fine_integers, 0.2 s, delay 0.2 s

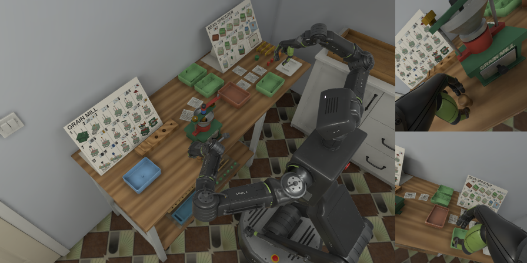R 435 -309 319, 3 26 -97, 98 -17 -1, 26, tips 15 26 124, 24 67 125, 6 67 125, -10 40 66, -22 39 60. L 478 234 38, 0 1 -100, -100 -1 0, 34, tips 15 -22 124, 23 -71 126, 6 -71 125, -10 -40 66, -21 -39 60. Base. Camera -39 780 1287, 41 -42 -81, -73 -68 -1
43536,-30894,31869,-22614,-18970,-2879,2578,1481,2627,12426,2399,6715,12517,626,6696,12504,-976,3986,6598,-2158,3859,5952,47758,23444,3793,-22288,22036,6,3435,1522,-2184,12417,2347,-7128,12552,614,-7110,12508,-1001,-4016,6641,-2123,-3915,5951,0,0,0

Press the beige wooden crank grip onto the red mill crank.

43540,-30909,31861,-22610,-18967,-2885,2577,1480,2553,12446,2403,6719,12515,675,6723,12504,-980,3981,6591,-2139,3854,5954,47764,23425,3799,-22290,22033,8,2143,1529,-2748,12419,2347,-6314,12553,612,-6294,12508,-1007,-4090,6601,-2056,-3869,5954,14,-1,0
